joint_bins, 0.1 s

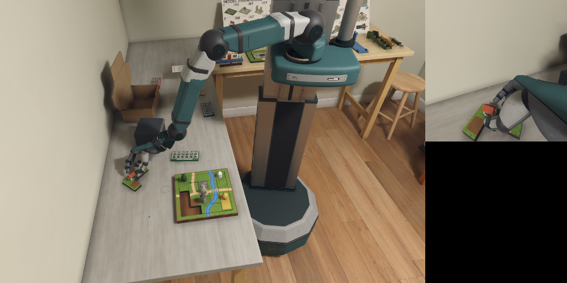R joints 66 85 74 -38 63, 383 -621 33, 71 -27 -65, -36 -93 0, 20, tips 15 22 124, 15 71 126, 7 43 74. Torso joints 802. Base. Camera 1085 -210 863, -73 -10 -67, -11 99 -3

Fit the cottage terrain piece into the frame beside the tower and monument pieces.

127 130 125 129 128 43 128 126 128 127 130 129 127 128 129 128 128 128 128
